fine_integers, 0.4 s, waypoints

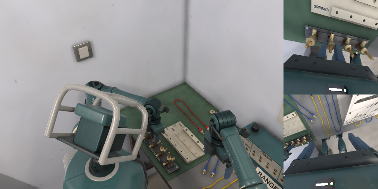R 413 -51 267, 0 0 -100, 0 -100 0, 110. L 329 307 76, -1 0 -100, 10 -100 0, 25. Base. Camera -5 -517 1096, 26 73 -64, 92 -39 -8
41341,-5088,26715,-31411,8,2,11000,32878,30668,7578,31341,1523,-228,2452,0,0,0

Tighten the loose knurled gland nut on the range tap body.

41325,-5101,26725,-31410,8,-2,11000,32741,30553,7569,29858,-9378,-243,1404,0,0,0
